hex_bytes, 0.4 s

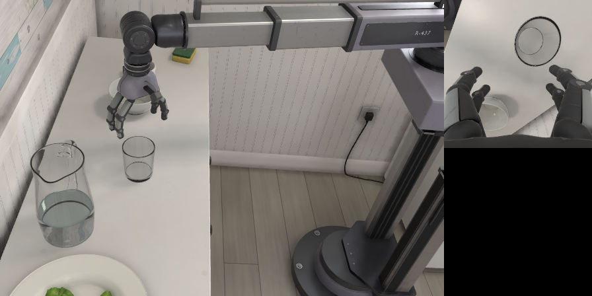R -129 737 924, 0 100 0, -75 0 -66, 113, tips 19 -68 146, 18 61 147, -18 61 147, -18 -62 147. Camera 857, 8 65 75, 99 -11 0

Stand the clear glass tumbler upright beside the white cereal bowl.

A5F97480180080080047980088481D80074B80D80074780D8008B980C
